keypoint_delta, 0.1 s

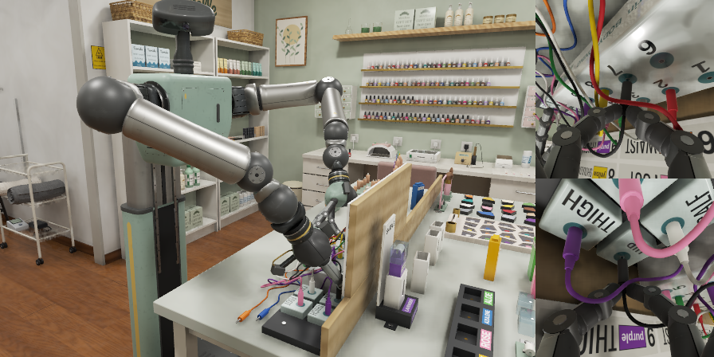R 155 394 729, 57 80 19, -31 -1 95, 2, tips 0 -12 145, 23 101 130, 0 8 146, -23 102 129. L 217 370 939, 6 80 -60, 99 3 14, 1, tips 0 10 145, 23 -101 131, 0 -9 147, -23 -100 132. Base. Camera 1323, 0 23 97, 100 -1 0

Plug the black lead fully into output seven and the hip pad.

R500503500498499504501499495t500517492i500494505m500475486r500494505 L500502500496501500505501501t500483492i500506505m500527485r500507506 B500500500
